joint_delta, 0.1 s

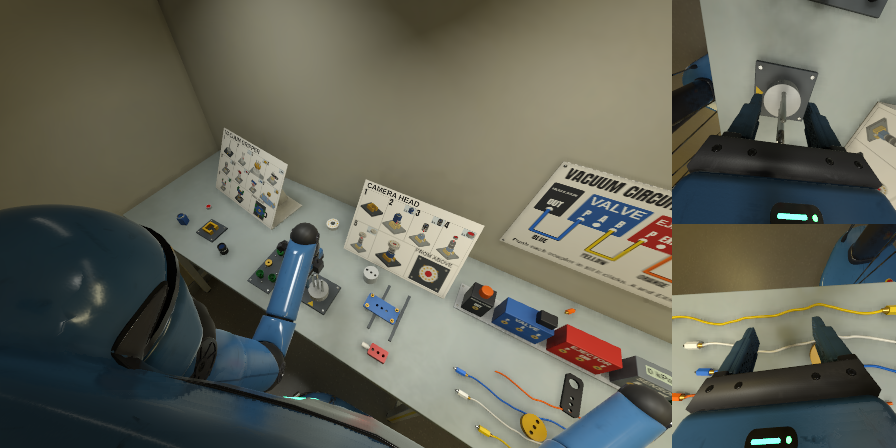R joints 40 13 78 -21 -112 -47, 305 -503 73, -49 -2 -87, -4 100 0, 75. L joints 12 3 103 0 -106 -107, 445 294 111, 0 0 -100, 100 -9 0, 60. Torso joints 830. Base. Camera 99 33 901, 57 28 -77, 44 -90 0

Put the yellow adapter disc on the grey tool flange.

L499501499499501500511 B500500500
